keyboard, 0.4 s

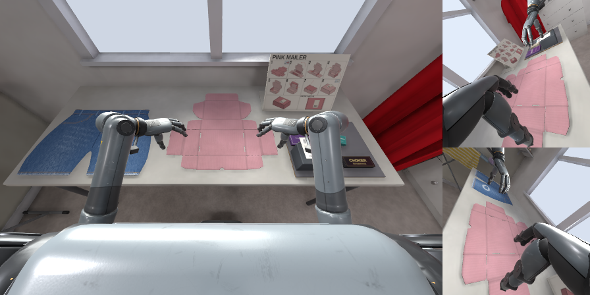R 206 509 356, -14 99 10, -80 -17 57, 82, tips 17 -2 125, 28 96 127, 6 98 125, -17 99 121. L -201 511 354, 15 98 10, -80 18 -57, 88, tips 17 6 124, 28 -98 125, 6 -100 125, -17 -100 121. Base. Camera 666, 0 85 52, 100 0 0

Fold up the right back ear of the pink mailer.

R> f3 w9 e1 z4 thumb 0 -1 0 index 0 1 0 middle 0 1 0 L> d1 f5 w1 q1 x4 thumb 0 -4 1 index 0 2 0 middle 0 1 0 ring 0 2 0
